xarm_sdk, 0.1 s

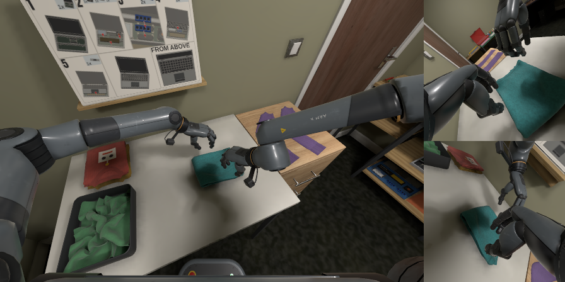R 452 -77 109, 6 2 -100, 72 70 6, 36, tips 17 20 124, 26 73 125, 6 73 125, -15 73 121. L 576 31 100, 4 -18 -98, -16 97 -18, 36, tips 17 -21 124, 26 -73 125, 6 -73 125, -15 -74 121. Base. Head 0 49. Camera 128 0 641, 66 0 -75, 0 -100 0
right.set_servo_cartesian([451.8, -76.9, 109.3, 176.6, 1.6, 134.1])
right.set_gripper_position(323)
right.move_thumb(16.9, 20.4, 123.6)
right.move_index(25.9, 73.3, 124.9)
right.move_middle(5.6, 73.5, 124.8)
right.move_ring(-14.9, 73.3, 121.3)
left.set_servo_cartesian([576.0, 31.3, 99.9, -169.6, 0.3, -170.4])
left.set_gripper_position(320)
left.move_thumb(17.1, -20.7, 123.6)
left.move_index(25.9, -73.1, 124.7)
left.move_middle(5.6, -73.5, 124.9)
left.move_ring(-15.0, -73.8, 120.9)
base.move(0.0, 0.0, 0.0)
head.move(0.0, 48.7)

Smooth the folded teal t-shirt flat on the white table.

right.set_servo_cartesian([448.3, -69.8, 109.8, 175.7, 1.4, 127.5])
right.set_gripper_position(320)
right.move_thumb(17.0, 20.3, 123.6)
right.move_index(25.7, 73.1, 124.8)
right.move_ring(-14.8, 73.4, 121.3)
left.set_servo_cartesian([573.7, 40.8, 101.1, -169.0, 0.3, -171.4])
left.set_gripper_position(318)
left.move_thumb(17.2, -20.4, 123.6)
left.move_index(25.7, -73.2, 124.7)
left.move_middle(5.6, -73.1, 124.8)
left.move_ring(-14.8, -73.4, 120.9)
